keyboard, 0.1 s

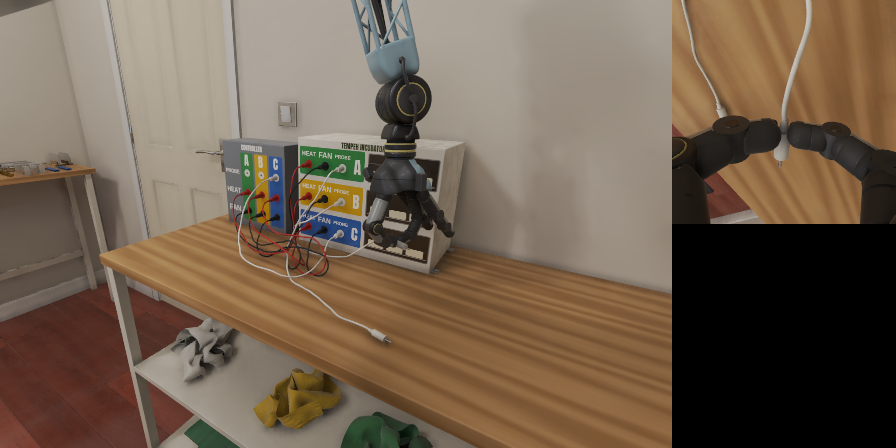R 131 263 626, 4 100 -6, 84 0 54, 4, tips 0 -15 156, 30 126 155, 0 12 158, -30 125 157. Camera 1222, 1 33 94, 100 -3 0

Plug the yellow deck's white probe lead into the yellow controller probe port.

> a14 r21 s14 q5 x4
